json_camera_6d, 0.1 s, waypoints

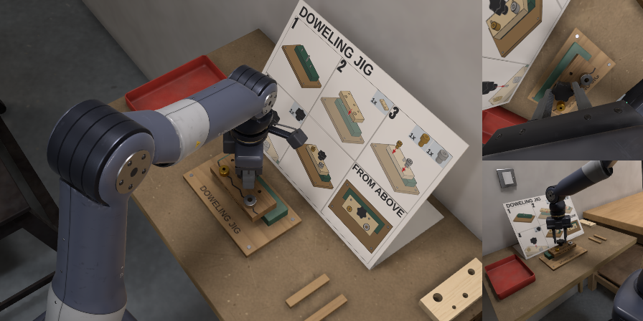R 14 21 1173, 0 58 82, -2 82 -58, 39. Base. Camera 1055, 0 -58 -82
{"arm": {"position": [0.014, 0.021, 1.173], "rotation": [1.000, 0.017, -0.011, -0.020, 0.817, -0.576], "gripper": 0.039}, "base": [0.000, 0.000, 0.000]}

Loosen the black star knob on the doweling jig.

{"arm": {"position": [0.014, 0.023, 1.172], "rotation": [0.584, -0.667, 0.463, 0.812, 0.481, -0.332], "gripper": 0.001}, "base": [0.000, -0.001, 0.000]}
